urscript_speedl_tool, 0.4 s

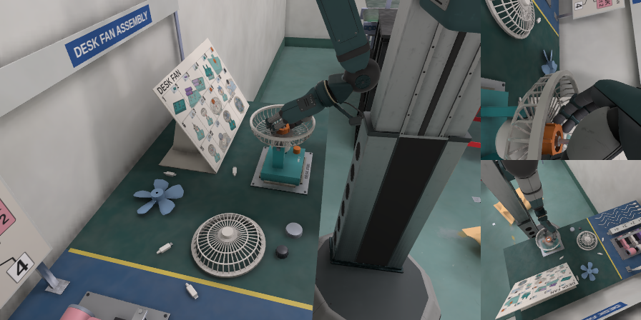R 99 454 696, -29 80 52, -92 -8 -39, 42, tips 15 18 125, 21 75 126, 4 75 125. Base. Camera 608, -2 63 78, 100 4 0

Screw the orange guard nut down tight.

speedl(in_tool([-0.004, 0.003, 0.003, 0.36, 0.66, 0.56]), a=5)
rq_move(199)
set_thumb([0.000, 0.025, -0.004])
set_index([-0.002, -0.022, -0.004])
set_middle([0.000, -0.012, -0.002])
set_base([0.000, 0.000, 0.000])
